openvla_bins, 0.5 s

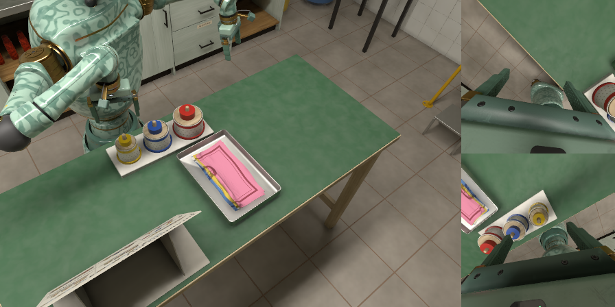R -349 -118 1106, -6 60 80, -96 20 -22, 110. L 10 -420 1437, 12 65 75, -34 74 -58, 110. Base. Camera 1905, 5 -60 -80

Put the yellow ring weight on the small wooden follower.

done
